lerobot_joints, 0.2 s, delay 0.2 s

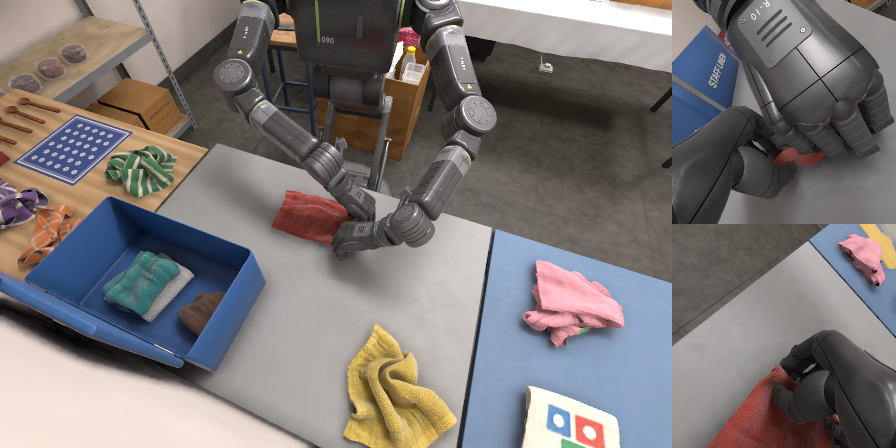R joints 78 -1 -91 62 92 -55 -32, 481 142 797, 0 -12 -99, 1 99 -12, 6, tips 16 42 121, 21 62 125, 4 62 124, -12 59 122, -28 60 110. L joints 70 28 -70 51 112 -71 -81, 576 148 797, 0 -12 -99, 1 99 -12, 4, tips 16 -40 122, 21 -60 125, 4 -59 125, -12 -55 122, -27 -58 110. Torso joints 262. Base. Camera 965 214 1514, -53 -14 -84, -25 97 0
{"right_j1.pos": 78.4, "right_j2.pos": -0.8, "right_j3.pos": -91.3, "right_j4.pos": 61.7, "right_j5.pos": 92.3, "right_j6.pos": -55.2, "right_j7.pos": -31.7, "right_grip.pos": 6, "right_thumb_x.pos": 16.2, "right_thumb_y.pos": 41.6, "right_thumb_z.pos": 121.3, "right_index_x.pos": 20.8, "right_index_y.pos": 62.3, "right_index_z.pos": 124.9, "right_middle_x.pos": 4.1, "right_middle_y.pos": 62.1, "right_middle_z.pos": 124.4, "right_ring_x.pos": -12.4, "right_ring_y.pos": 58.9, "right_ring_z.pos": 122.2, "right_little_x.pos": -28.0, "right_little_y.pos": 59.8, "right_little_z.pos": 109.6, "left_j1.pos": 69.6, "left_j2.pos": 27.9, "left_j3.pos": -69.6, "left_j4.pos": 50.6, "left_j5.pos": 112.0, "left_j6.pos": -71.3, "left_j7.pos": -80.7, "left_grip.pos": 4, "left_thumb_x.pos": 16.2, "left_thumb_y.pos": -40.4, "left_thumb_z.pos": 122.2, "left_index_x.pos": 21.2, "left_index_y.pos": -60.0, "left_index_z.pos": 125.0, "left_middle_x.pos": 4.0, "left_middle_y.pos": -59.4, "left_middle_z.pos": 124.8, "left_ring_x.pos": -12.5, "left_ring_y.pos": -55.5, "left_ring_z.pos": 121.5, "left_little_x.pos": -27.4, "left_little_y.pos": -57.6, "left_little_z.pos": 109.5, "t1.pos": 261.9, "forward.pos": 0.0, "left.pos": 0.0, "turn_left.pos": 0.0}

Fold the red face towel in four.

{"right_j1.pos": 77.7, "right_j2.pos": 2.3, "right_j3.pos": -89.7, "right_j4.pos": 65.6, "right_j5.pos": 92.6, "right_j6.pos": -53.3, "right_j7.pos": -32.0, "right_grip.pos": 0, "right_thumb_x.pos": 17.2, "right_thumb_y.pos": 57.1, "right_thumb_z.pos": 114.9, "right_index_x.pos": 20.3, "right_index_y.pos": 49.5, "right_index_z.pos": 120.7, "right_middle_x.pos": 4.6, "right_middle_y.pos": 56.2, "right_middle_z.pos": 122.3, "right_ring_x.pos": -12.2, "right_ring_y.pos": 57.6, "right_ring_z.pos": 121.8, "right_little_x.pos": -27.9, "right_little_y.pos": 59.7, "right_little_z.pos": 109.7, "left_j1.pos": 71.4, "left_j2.pos": 28.4, "left_j3.pos": -71.5, "left_j4.pos": 53.8, "left_j5.pos": 109.1, "left_j6.pos": -70.9, "left_j7.pos": -76.2, "left_grip.pos": 0, "left_thumb_x.pos": 18.3, "left_thumb_y.pos": -59.5, "left_thumb_z.pos": 114.2, "left_index_x.pos": 20.4, "left_index_y.pos": -47.4, "left_index_z.pos": 120.7, "left_middle_x.pos": 4.1, "left_middle_y.pos": -53.0, "left_middle_z.pos": 122.3, "left_ring_x.pos": -12.5, "left_ring_y.pos": -54.5, "left_ring_z.pos": 121.5, "left_little_x.pos": -27.4, "left_little_y.pos": -56.6, "left_little_z.pos": 109.5, "t1.pos": 261.8, "forward.pos": 0.2, "left.pos": 0.0, "turn_left.pos": 0.0}
